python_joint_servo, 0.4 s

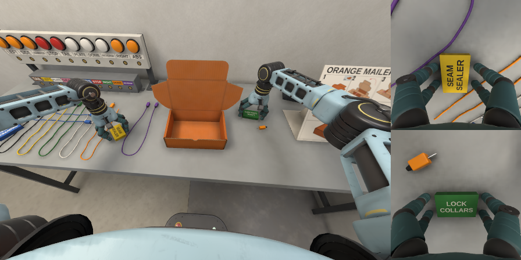R joints 85 28 -93 52 90 -83 -57, 614 -247 16, 0 0 -100, 16 99 0, 90, tips 19 -53 131, 19 53 131, -19 54 131, -19 -54 131. L joints 107 70 -122 98 -86 74 158, 464 386 15, 0 0 -100, -67 74 0, 62, tips 19 39 131, 19 -39 131, -19 -39 131, -19 39 131. Torso joints 669. Base. Head 4 53. Camera 128 6 501, 60 4 -80, 6 -100 0
right.servo_j([1.488, 0.497, -1.630, 0.909, 1.569, -1.443, -0.995])
right.gripper.move(0.090)
right.move_thumb(0.019, -0.053, 0.131)
right.move_index(0.019, 0.053, 0.131)
right.move_middle(-0.019, 0.054, 0.131)
right.move_ring(-0.019, -0.054, 0.131)
left.servo_j([1.876, 1.229, -2.125, 1.709, -1.504, 1.290, 2.753])
left.gripper.move(0.062)
left.move_thumb(0.019, 0.039, 0.131)
left.move_index(0.019, -0.039, 0.131)
left.move_middle(-0.019, -0.039, 0.131)
left.move_ring(-0.019, 0.039, 0.131)
torso.move(0.669)
base.move(0.000, 0.000, 0.000)
head.move(0.063, 0.923)

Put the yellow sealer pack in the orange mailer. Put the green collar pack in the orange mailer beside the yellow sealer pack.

right.servo_j([1.488, 0.496, -1.630, 0.908, 1.569, -1.444, -0.995])
right.gripper.move(0.056)
right.move_thumb(0.019, -0.039, 0.131)
right.move_index(0.019, 0.037, 0.131)
right.move_middle(-0.019, 0.038, 0.131)
right.move_ring(-0.019, -0.038, 0.131)
left.servo_j([1.876, 1.229, -2.125, 1.708, -1.503, 1.290, 2.752])
left.gripper.move(0.031)
left.move_thumb(0.019, 0.027, 0.130)
left.move_index(0.019, -0.024, 0.129)
left.move_middle(-0.019, -0.024, 0.130)
left.move_ring(-0.019, 0.024, 0.129)
head.move(0.064, 0.924)
